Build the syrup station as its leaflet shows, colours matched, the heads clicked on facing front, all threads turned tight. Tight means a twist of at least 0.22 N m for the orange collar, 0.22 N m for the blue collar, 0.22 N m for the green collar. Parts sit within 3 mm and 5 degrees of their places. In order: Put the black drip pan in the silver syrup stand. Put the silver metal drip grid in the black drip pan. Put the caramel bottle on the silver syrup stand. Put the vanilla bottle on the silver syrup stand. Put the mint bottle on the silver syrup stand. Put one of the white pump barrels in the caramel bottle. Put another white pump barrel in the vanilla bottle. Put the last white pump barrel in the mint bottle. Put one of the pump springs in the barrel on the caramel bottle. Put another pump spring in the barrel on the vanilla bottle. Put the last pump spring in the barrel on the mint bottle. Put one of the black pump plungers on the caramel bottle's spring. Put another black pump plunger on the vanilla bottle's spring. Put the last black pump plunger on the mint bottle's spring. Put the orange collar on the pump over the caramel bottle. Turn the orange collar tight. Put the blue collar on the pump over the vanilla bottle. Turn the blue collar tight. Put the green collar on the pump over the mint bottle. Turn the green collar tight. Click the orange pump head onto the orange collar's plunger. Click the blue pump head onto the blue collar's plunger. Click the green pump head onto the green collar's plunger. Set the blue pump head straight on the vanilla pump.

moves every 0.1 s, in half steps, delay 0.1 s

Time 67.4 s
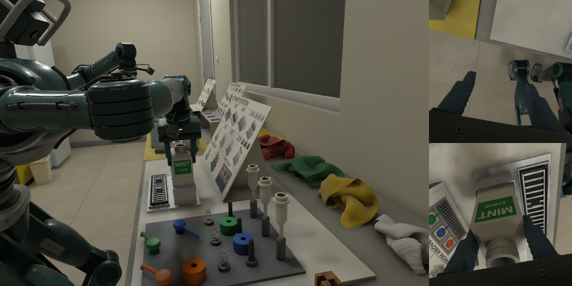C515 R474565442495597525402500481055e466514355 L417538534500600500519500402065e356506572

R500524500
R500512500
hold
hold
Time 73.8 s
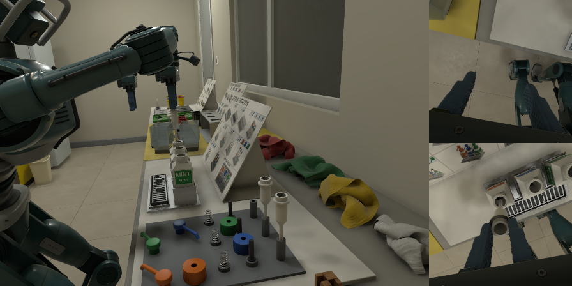C515 R465532481501600499502499400022e467492409 L417538534500600500519500402065e356506572

R498568500502498500500
R498554500
R500546500
R500544500
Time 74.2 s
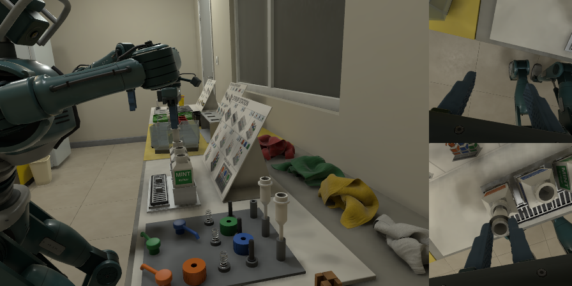C515 R465547481501600500502500400022e469500407 L417538534500600500519500402065e356506572

R500540500
R500532500
R500518500
hold
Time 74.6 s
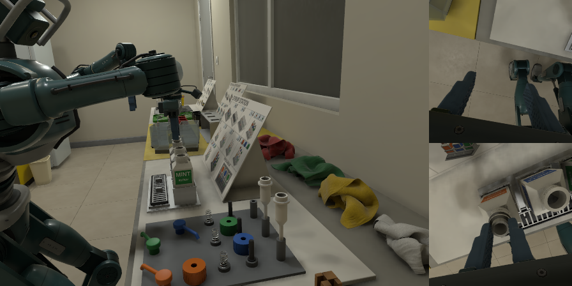C515 R466556481501600500502500400022e470504407 L417538534500600500519500402065e356506572

hold
R500500500500500502514
hold
hold
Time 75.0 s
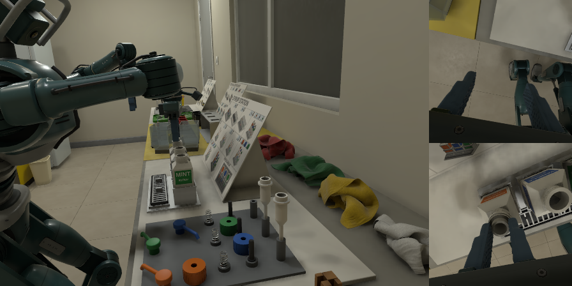C515 R466557481500600500502500400027e470504407 L417538534500600500519500402065e356506572

hold
R500498500
R500488500
R504476494500502498504
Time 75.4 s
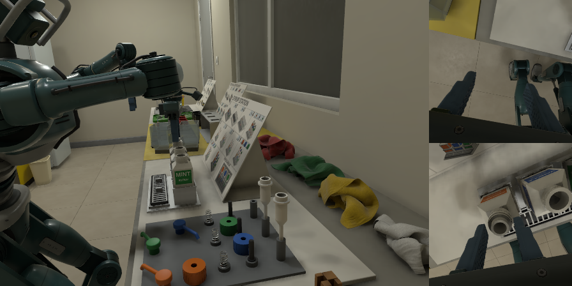C515 R466556481500600500502500400036e470504407 L417538534500600500519500402065e356506572

R523468465500510498500
R546466429500520500500e510478430
R565474404500528502500
R571488394500534500500
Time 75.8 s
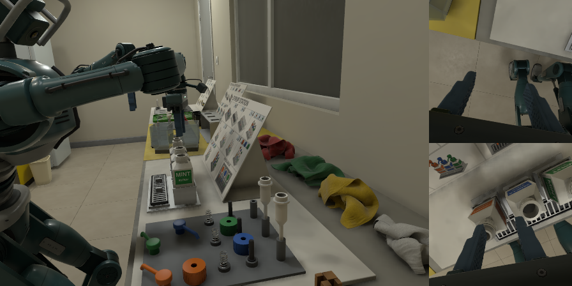C515 R472550471500600500492500400040e471501399 L417538534500600500519500402065e356506572

R575498390498538500500
R575500386498540500500
R575504386500542500500
R573506388500544500500
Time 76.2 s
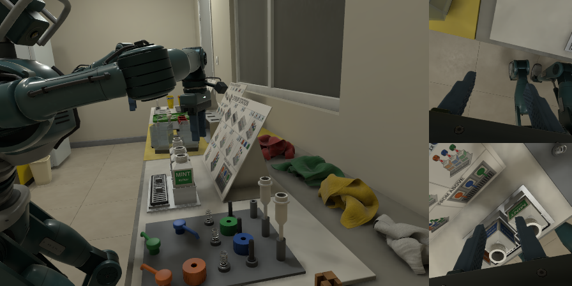C515 R489549446500600500463500407040e471501377 L417538534500600500519500402065e356506572

R573508388498544500500e480504425
R575508388498544500500e478504433
R575508388498542500500e480506445
R573510388498540500500
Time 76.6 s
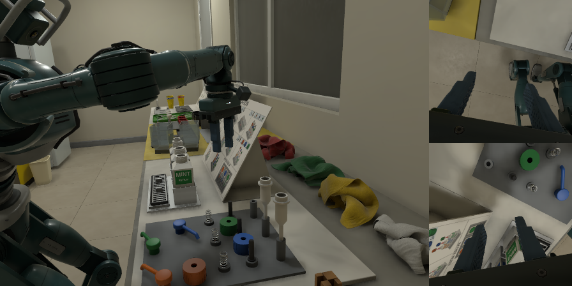C515 R505550422500600500434500425040e467503360 L417538534500600500519500402065e356506572

R573510390498536498500
R569510394500532498500
R557508414500524500500
R540506439498514500500
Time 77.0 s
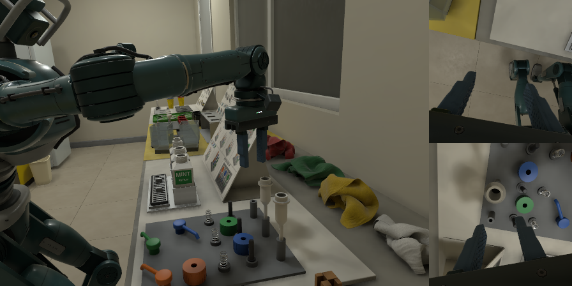C515 R520553398500600501417500445040e463506351 L417538534500600500519500402065e356506572

R521502471498506498500
R506500492
R500500500
R500500502500500500500
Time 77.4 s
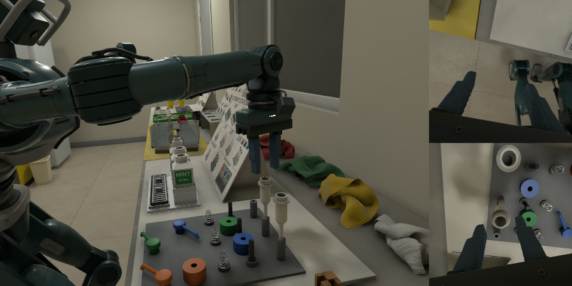C515 R524553392500600500414500448040e463506350 L417538534500600500519500402065e356506572

hold
R500502502
R498510502
R498522502
R500530500
R500532500500500500478
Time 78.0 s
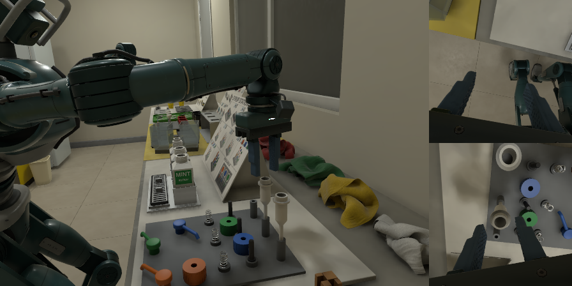C515 R524556393500600500414500448040e463507350 L417538534500600500519500402065e356506572

R500520500
hold
hold
hold
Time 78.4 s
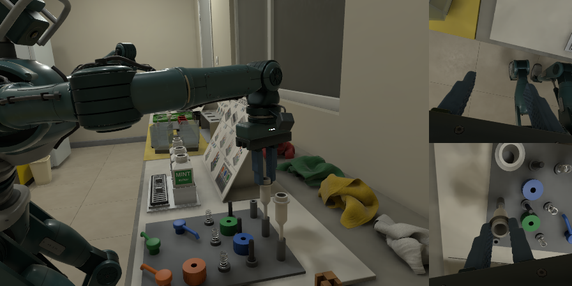C515 R524560393500600500414500448022e463509350 L417538534500600500519500402065e356506572

hold
R500496500500500500496
R500480500
R500460500
R500442502
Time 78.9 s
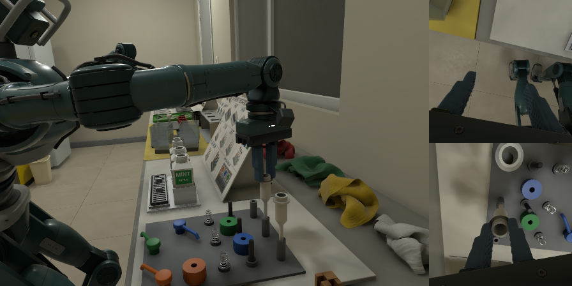C515 R524557392500600500414500448021e463508350 L417538534500600500519500402065e356506572

R498432506500498500500
R475430533500488502500e502466512
R452432563500476502500
R436440584498466500500
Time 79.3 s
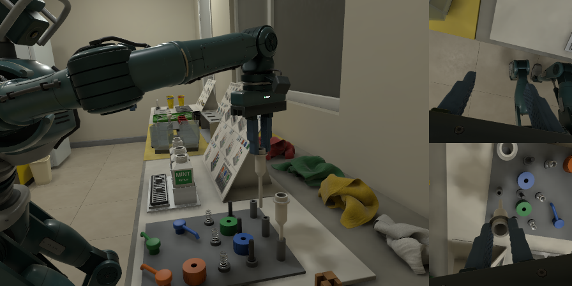C515 R520542397500600500418500443021e463503351 L417538534500600500519500402065e356506572

R425452596500458500500
R421460600502454502500
R421464600500452502500
R421466604500450500500e514476552
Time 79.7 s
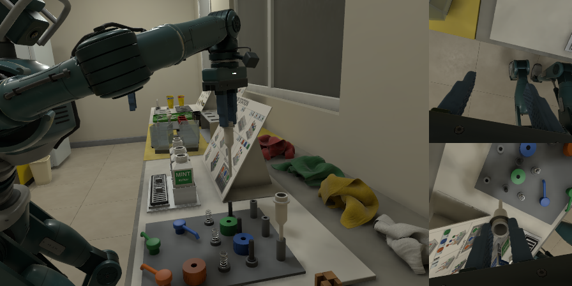C515 R504532418500600500440500420021e465498357 L417538534500600500519500402065e356506572

R421468604502450502500e512472558
R421472602502450502500e512474566
R419476602500452500500e510476574
R419480602500458500500e506474580
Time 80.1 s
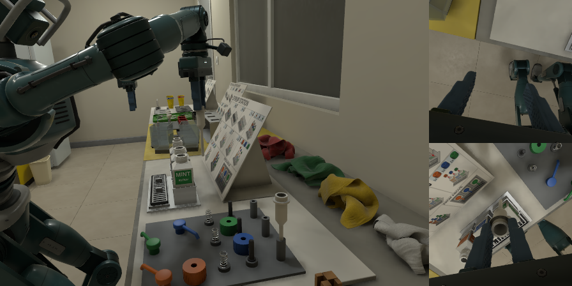C515 R486525441500600500475500403021e467492370 L417538534500600500519500402065e356506572

R423482598502464502500e496462578
R440492578502472502500e492468564
R458502555500482500500
R479504527
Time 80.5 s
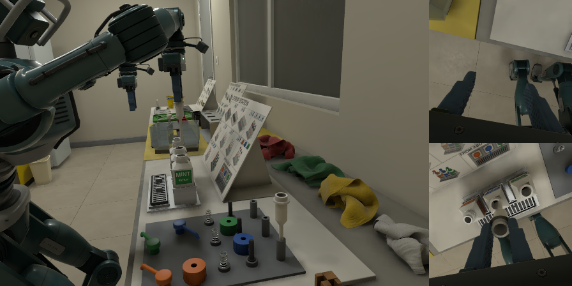C515 R471522460500600500500500400021e467485386 L417538534500600500519500402065e356506572

R494502508
hold
hold
R498510500
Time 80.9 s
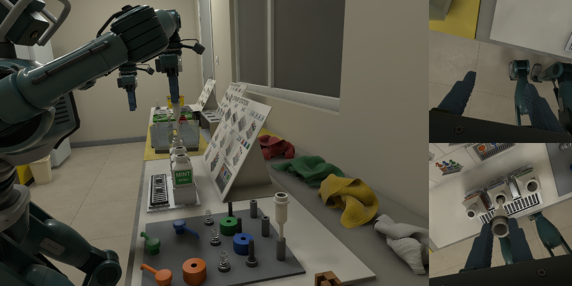C515 R470523462500600500501500400021e467485390 L417538534500600500519500402065e356506572

R496524500500498500500
R496548500
R498568500
R500580500
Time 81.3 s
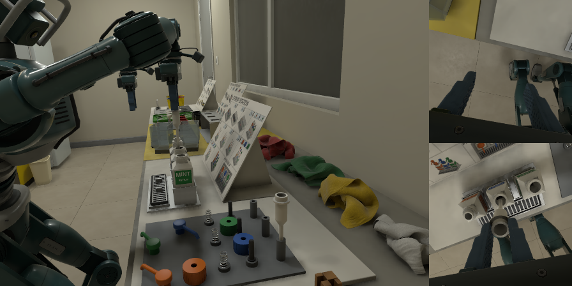C515 R469531462500600499502499400021e468487389 L417538534500600500519500402065e356506572

R500578500502500500500
R500566500
R500552500
R498546500
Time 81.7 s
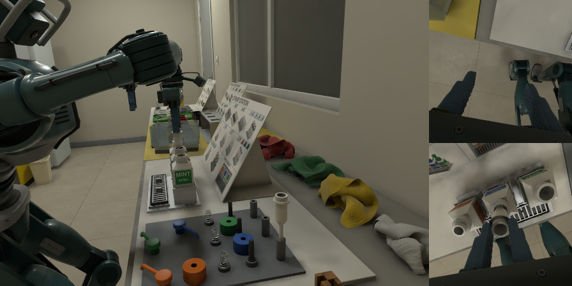C515 R469546462500600500502500400021e471495388 L417538534500600500519500402065e356506572

R498544500e504516498
R500538500e502510500
R500532500
R500518500
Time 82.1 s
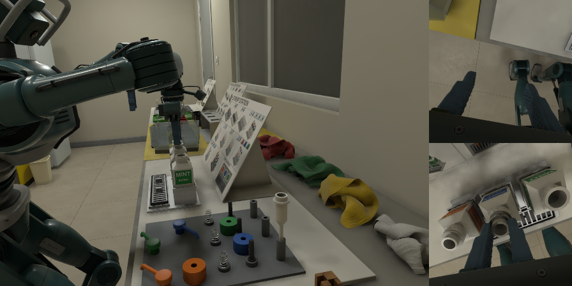C515 R469556462500600500502500400021e471499388 L417538534500600500519500402065e356506572

hold
hold
R500500500500500500514
hold
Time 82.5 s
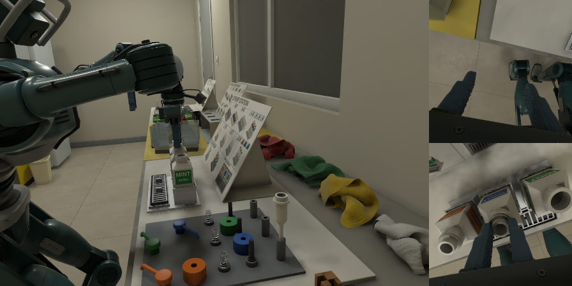C515 R469557462500600500502500400022e472500388 L417538534500600500519500402065e356506572

hold
hold
R500496500
R500488500
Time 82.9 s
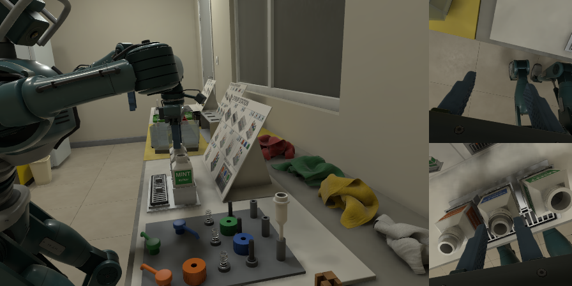C515 R469557462500600500502500400035e472500388 L417538534500600500519500402065e356506572

R504476494500502500504
R521468469500510500500
R540466439500518500500
R554476416500528500500
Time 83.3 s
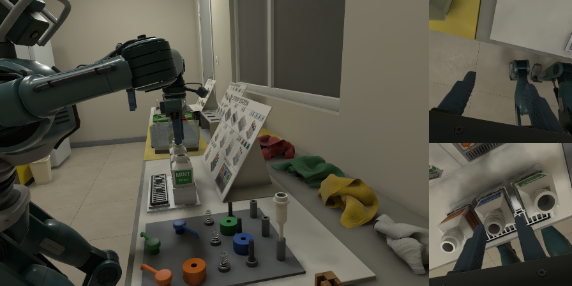C515 R472552457500600500497500400039e471498385 L417538534500600500519500402065e356506572

R565488404500534500500
R567496400498538500500
R567500400498540500500e478504423
R567502398500542500500e474504425
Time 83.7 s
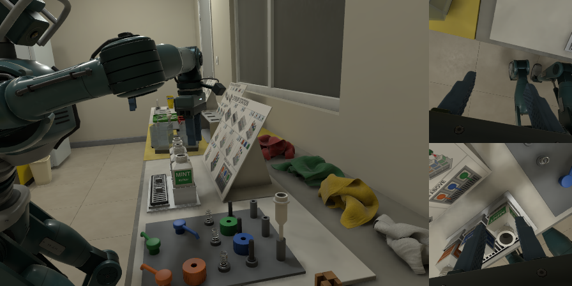C515 R486549436500600500470500404039e468499367 L417538534500600500519500402065e356506572

R567502398500544500500
R567504398498546500500
R567508400498546500500
R567508400498546500500
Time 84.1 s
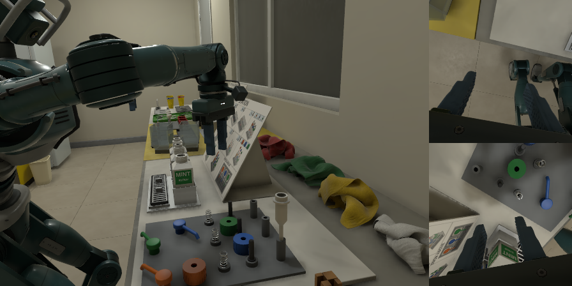C515 R500550414500600500440500420039e463501352 L417538534500600500519500402065e356506572

R565508400498544500500
R565508400500542498500
R567510398500540498500e489502482
R565510402498534498500
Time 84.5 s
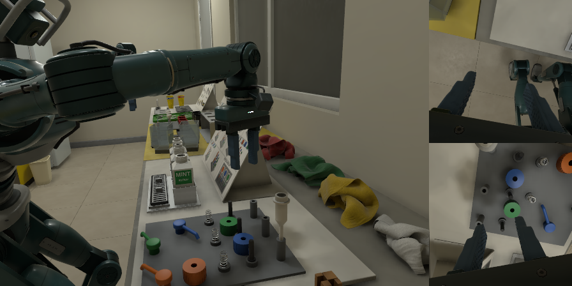C515 R515552392499600501417500444039e459504344 L417538534500600500519500402065e356506572

R561508408498530500500
R548508425498522500500
R533506449498514498500
R517502476
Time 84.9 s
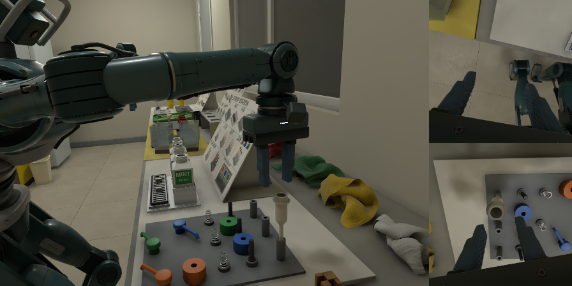C515 R526554373499600500407500462039e459505344 L417538534500600500519500402065e356506572

R506500494
R502500500500500500500
hold
hold
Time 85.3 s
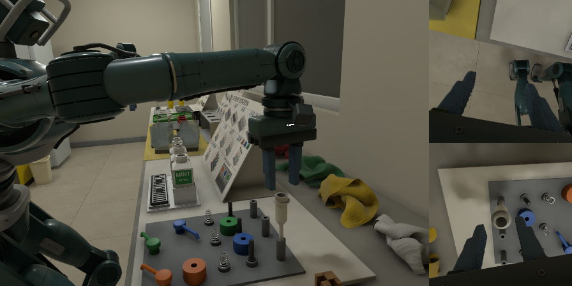C515 R528554371500600500407500464039e459505344 L417538534500600500519500402065e356506572

R498508504
R496518506
R498528502
R500530500500500500479
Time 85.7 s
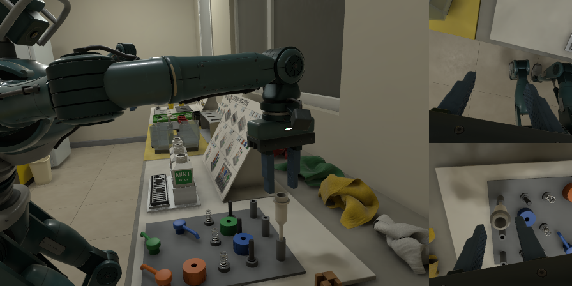C515 R528556372500600500407500464039e459505344 L417538534500600500519500402065e356506572

R500520500
hold
hold
hold
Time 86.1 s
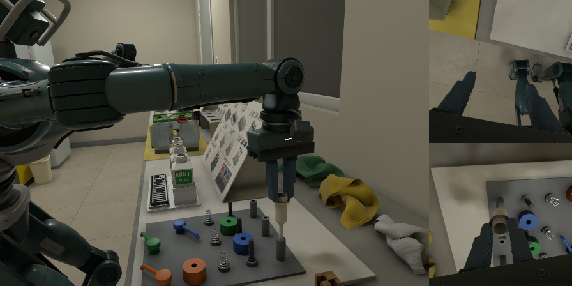C515 R528560372500600500407500464021e459507344 L417538534500600500519500402065e356506572

hold
R500496500500500500496
R500480500
R500460500
R500442500
R498432506500498500500
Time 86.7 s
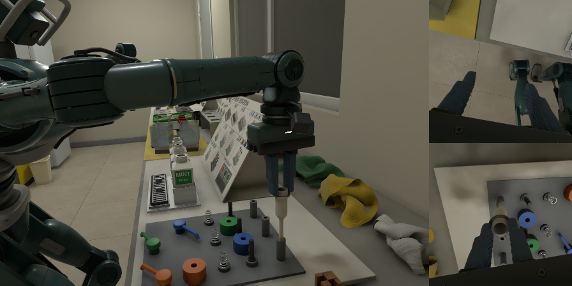C515 R528555372500600500407500464021e459506344 L417538534500600500519500402065e356506572

R477428533500486500500
R452432565500472500500
R433442586500460500500e492472498
R425452596500452502500
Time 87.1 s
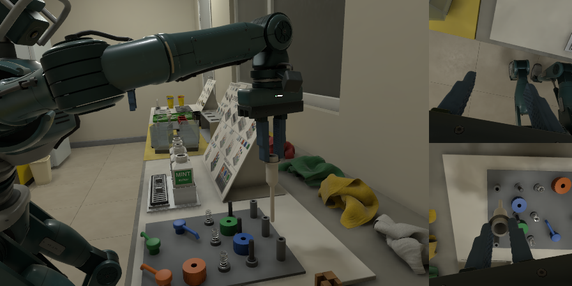C515 R522540379500600500411500454021e458501344 L417538534500600500519500402065e356506572

R421460602500446502500
R419464604502442502500
R419468604502442502500
R419470606500440502500
